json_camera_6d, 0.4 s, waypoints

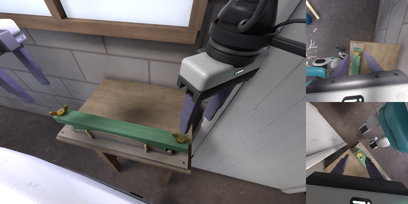R 105 45 292, 0 67 74, -88 35 -32, 66. L -351 -37 366, 0 67 74, 0 -74 67, 66. Base. Head 18 48. Camera 475, 0 -67 -74
{"right": {"position": [0.105, 0.045, 0.292], "rotation": [0.474, 0.654, -0.589, -0.881, 0.350, -0.320], "gripper": 0.066}, "left": {"position": [-0.351, -0.037, 0.366], "rotation": [-1.000, -0.001, 0.005, 0.004, -0.743, 0.669], "gripper": 0.066}, "base": [0.000, 0.000, 0.000], "head": [0.323, 0.838]}

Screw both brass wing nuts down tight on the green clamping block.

{"right": {"position": [0.106, 0.042, 0.288], "rotation": [0.474, 0.654, -0.590, -0.881, 0.350, -0.319], "gripper": 0.066}, "left": {"position": [-0.353, -0.040, 0.363], "rotation": [-1.000, -0.002, 0.005, 0.005, -0.745, 0.667], "gripper": 0.066}, "base": [0.000, 0.000, 0.000], "head": [0.322, 0.836]}
